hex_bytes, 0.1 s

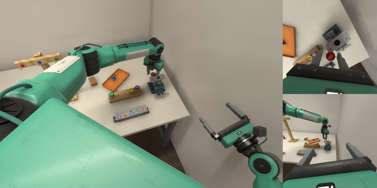R 287 513 280, -37 16 92, 89 -23 40, 110. L 71 692 651, 0 100 0, 87 0 -49, 50. Camera 853, 0 81 58, 100 0 0

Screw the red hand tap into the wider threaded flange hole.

7FF8027FE7FF8008000008018077F67F18077F48BD
